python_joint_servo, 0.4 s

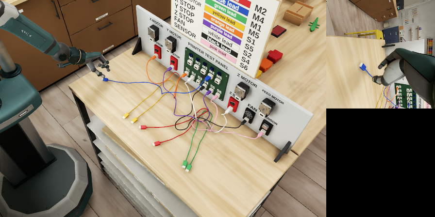R joints -77 17 132 -19 -47, 190 490 63, 50 23 -83, -38 93 3, 16, tips 15 25 124, 15 68 125, 6 44 74. Torso joints 610. Base. Camera 1076 29 1009, -46 42 -78, 69 73 -1
arm.servo_j([-1.339, 0.302, 2.299, -0.325, -0.813])
arm.gripper.move(0.016)
arm.move_thumb(0.015, 0.025, 0.124)
arm.move_index(0.015, 0.068, 0.125)
arm.move_middle(0.006, 0.044, 0.074)
torso.move(0.610)
base.move(0.000, 0.000, 0.000)

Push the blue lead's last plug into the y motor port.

arm.servo_j([-1.364, 0.305, 2.312, -0.329, -0.859])
